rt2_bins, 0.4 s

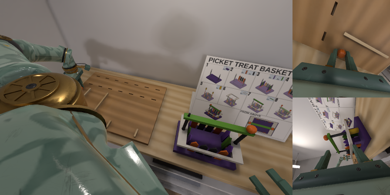R 447 -73 930, 32 95 0, -1 0 -100, 70. L 128 754 857, -1 -1 -100, -65 -76 1, 26. Base. Head 54 47. Camera 114 65 1370, 41 55 -73, 81 -59 0

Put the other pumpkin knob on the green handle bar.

0 128 128 128 128 128 128 93 129 126 157 128 128 128 255 128 128 128 128 128
